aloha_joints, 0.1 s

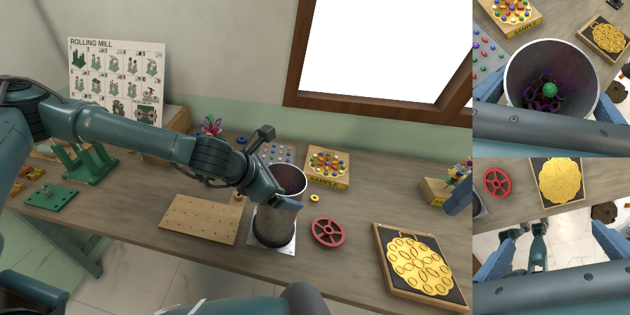R joints -27 123 34 117 -63 80 -138, 377 -299 286, 0 0 -100, 0 -100 0, 110. L joints 92 42 -107 124 -135 36 -129, 440 4 183, 44 -63 -64, -82 -57 -1, 101. Torso joints 460. Base. Head 16 41. Camera 111 23 546, 72 20 -66, 27 -96 0
[1.612, 0.728, -1.865, 2.171, -2.361, 0.632, -2.255, 0.92, -0.463, 2.139, 0.602, 2.048, -1.092, 1.401, -2.408, 1.00, 0.460, 0.000, 0.000, 0.000, 0.276, 0.721]

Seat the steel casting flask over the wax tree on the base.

[1.610, 0.727, -1.867, 2.167, -2.358, 0.630, -2.257, 1.00, -0.465, 2.140, 0.602, 2.047, -1.092, 1.400, -2.409, 1.00, 0.461, 0.000, 0.000, 0.000, 0.275, 0.721]
